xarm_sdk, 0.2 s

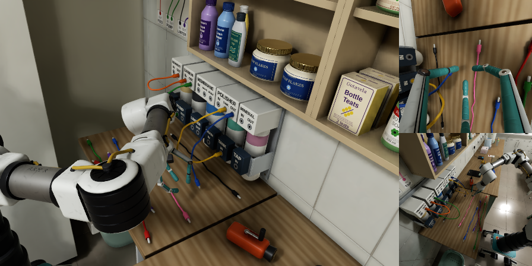R 551 -260 90, 40 -14 -90, -76 50 -42, 39, tips 0 -26 200, 23 13 199, -23 13 199. Base. Camera 126 -899 780, 51 67 -54, 82 -57 8
arm.set_servo_cartesian([550.7, -260.5, 89.6, -155.3, 5.5, -121.0])
arm.set_gripper_position(191)
arm.move_thumb(0.0, -25.9, 199.8)
arm.move_index(22.8, 12.8, 199.3)
arm.move_middle(-22.6, 13.0, 199.3)
base.move(0.0, 0.0, 0.0)

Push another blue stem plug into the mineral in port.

arm.set_servo_cartesian([580.8, -255.9, 72.1, -157.4, 8.7, -132.4])
arm.set_gripper_position(192)
arm.move_thumb(0.0, -26.3, 200.0)
arm.move_index(23.4, 13.0, 199.4)
arm.move_middle(-22.8, 13.2, 199.7)
